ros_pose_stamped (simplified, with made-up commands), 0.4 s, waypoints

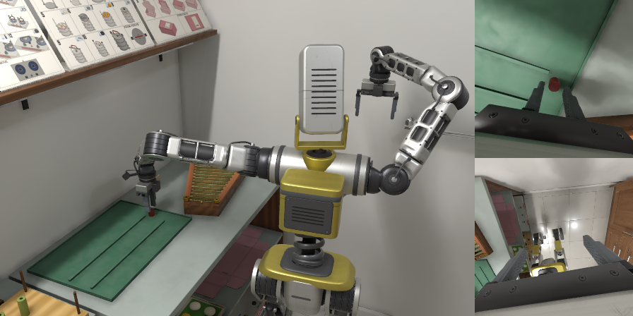R 376 -148 434, 0 0 -100, 0 -100 0, 110. L 129 657 51, 0 0 -100, 100 0 0, 36. Base. Camera -1197 -139 960, 86 28 -42, 30 -95 -1
right_pose: {position: {x: 0.3758, y: -0.1477, z: 0.4337}, orientation: {x: -1.000, y: 0.000, z: 0.000, w: 0.000}}
right_gripper: {position: 0.1100}
left_pose: {position: {x: 0.1290, y: 0.6566, z: 0.0515}, orientation: {x: -0.707, y: -0.707, z: 0.000, w: 0.001}}
left_gripper: {position: 0.0360}
base: {forward: 0.0000, left: 0.0000, turn_left: 0.000}

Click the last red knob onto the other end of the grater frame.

left_pose: {position: {x: 0.1297, y: 0.6567, z: 0.0309}, orientation: {x: -0.709, y: -0.705, z: 0.000, w: 0.001}}
